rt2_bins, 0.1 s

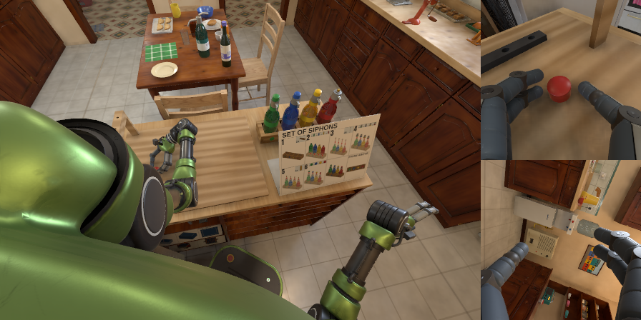R 512 -437 150, 64 -73 -24, 42 7 91, 80, tips 0 -49 145, 12 47 146, -12 48 146. L 302 576 29, -89 0 -45, 8 99 -15, 42, tips 0 30 145, 12 -29 146, -12 -29 147. Base. Camera 95 32 786, 47 24 -85, 45 -89 0

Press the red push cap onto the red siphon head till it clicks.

0 128 128 128 128 128 128 92 128 128 128 128 128 128 128 128 128 128 128 127 129 113 130 170 128 128 128 128 128 128 128 128 128 128 128 128
